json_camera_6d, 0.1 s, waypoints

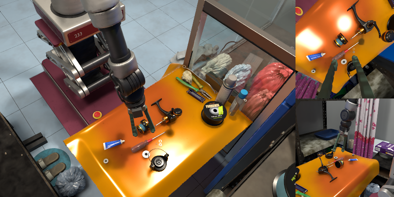R -16 120 894, 15 67 73, 98 -22 0, 50. Camera 909, 4 -58 -82
{"arm": {"position": [-0.016, 0.120, 0.894], "rotation": [-0.160, -0.710, 0.685, 0.975, -0.221, -0.002], "gripper": 0.050}}

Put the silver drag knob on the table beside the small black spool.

{"arm": {"position": [-0.014, 0.153, 0.900], "rotation": [-0.376, -0.527, 0.762, 0.912, -0.354, 0.206], "gripper": 0.050}}
